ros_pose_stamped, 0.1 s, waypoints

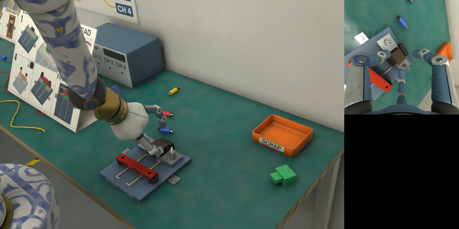R 489 -31 74, 57 -1 -82, 39 -88 28, 56, tips 0 -36 146, 31 18 147, -31 18 147. Base. Camera 8 -615 651, 57 60 -57, 67 -73 -11
pose: {position: {x: 0.4888, y: -0.0313, z: 0.0735}, orientation: {x: 0.924, y: 0.237, z: 0.290, w: 0.078}}
gripper: {position: 0.0556}
thumb: {thumb_x: 0.0000, thumb_y: -0.0357, thumb_z: 0.1463}
index: {index_x: 0.0309, index_y: 0.0178, index_z: 0.1465}
middle: {middle_x: -0.0311, middle_y: 0.0181, middle_z: 0.1466}
base: {forward: 0.0000, left: 0.0000, turn_left: 0.000}

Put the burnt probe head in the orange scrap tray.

pose: {position: {x: 0.4899, y: -0.0308, z: 0.0725}, orientation: {x: 0.923, y: 0.242, z: 0.288, w: 0.079}}
gripper: {position: 0.0547}
thumb: {thumb_x: 0.0000, thumb_y: -0.0346, thumb_z: 0.1462}
index: {index_x: 0.0307, index_y: 0.0177, index_z: 0.1464}
middle: {middle_x: -0.0312, middle_y: 0.0182, middle_z: 0.1465}
base: {forward: 0.0000, left: 0.0001, turn_left: 0.000}
